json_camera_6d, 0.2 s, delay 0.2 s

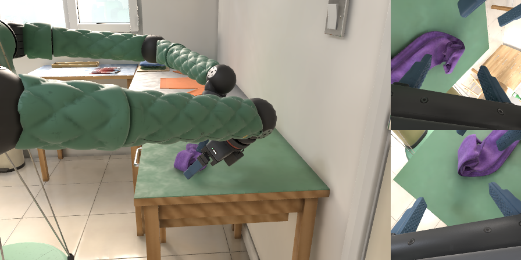R 21 90 858, -53 55 65, 62 -28 74, 106. L -6 37 950, -40 90 -20, -47 -39 -79, 79. Base. Camera 1220, 0 -94 -35
{"right": {"position": [0.021, 0.090, 0.858], "rotation": [-0.586, -0.787, 0.195, 0.616, -0.276, 0.738], "gripper": 0.106}, "left": {"position": [-0.006, 0.037, 0.950], "rotation": [0.786, 0.219, -0.578, -0.474, -0.388, -0.791], "gripper": 0.079}, "base": [0.000, 0.000, 0.000]}

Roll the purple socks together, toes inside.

{"right": {"position": [0.021, 0.090, 0.858], "rotation": [-0.586, -0.787, 0.195, 0.616, -0.276, 0.738], "gripper": 0.106}, "left": {"position": [-0.012, 0.033, 0.948], "rotation": [0.786, 0.215, -0.580, -0.531, -0.247, -0.810], "gripper": 0.079}, "base": [0.000, 0.000, 0.000]}
